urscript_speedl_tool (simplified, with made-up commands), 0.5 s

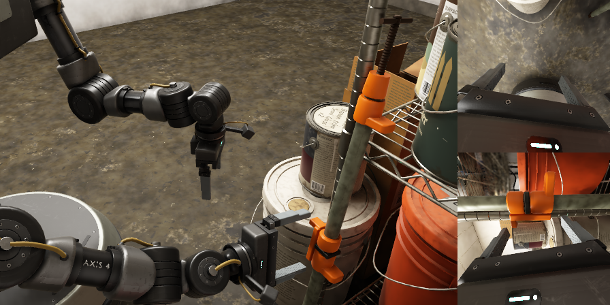R 137 600 551, 86 16 49, -1 96 -29, 106. L -39 648 799, 0 100 0, -17 0 -98, 110. Camera 1085, 0 58 81, 100 0 0

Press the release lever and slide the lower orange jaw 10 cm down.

right: speedl(in_tool([0.001, -0.001, -0.139, 0.00, 0.00, 0.00]), a=5)
right: rq_move(10)
left: speedl(in_tool([0.000, 0.000, 0.000, 0.00, 0.00, 0.00]), a=5)
left: rq_move(0)
